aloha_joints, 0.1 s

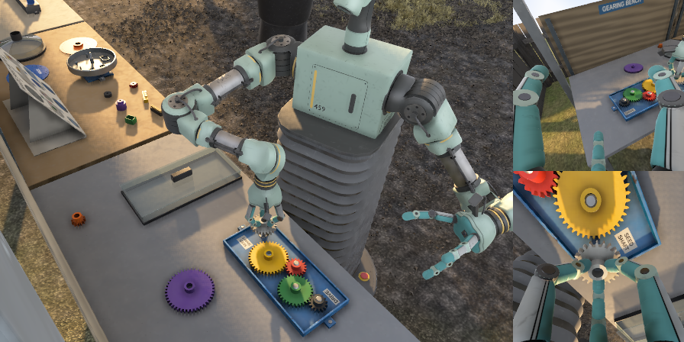R joints 81 22 -95 117 -134 105 -34, 391 -45 78, 0 0 -100, 11 -99 0, 21, tips 0 -20 145, 16 9 145, -15 9 144. L joints -5 40 47 124 -107 89 -128, 407 379 275, 76 -61 -21, -54 -78 30, 142, tips 0 82 147, 71 -41 147, -71 -41 147. Torso joints 408. Base. Camera 1110 375 1042, -62 -39 -68, -55 84 2
[-0.089, 0.697, 0.824, 2.171, -1.860, 1.560, -2.229, 1.00, 0.000, 0.082, 0.147, 0.071, -0.041, 0.147, -0.071, -0.041, 0.147, 1.419, 0.385, -1.650, 2.046, -2.340, 1.828, -0.585, 0.15, 0.000, -0.020, 0.145, 0.016, 0.009, 0.145, -0.015, 0.009, 0.144, 0.408, 0.000, 0.000, 0.000]

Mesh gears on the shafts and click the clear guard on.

[-0.088, 0.697, 0.824, 2.172, -1.860, 1.560, -2.229, 1.00, 0.000, 0.082, 0.147, 0.071, -0.041, 0.147, -0.071, -0.041, 0.147, 1.417, 0.387, -1.652, 2.049, -2.343, 1.826, -0.584, 0.04, 0.000, -0.005, 0.138, -0.002, -0.001, 0.134, 0.004, -0.001, 0.134, 0.408, 0.000, 0.000, 0.000]
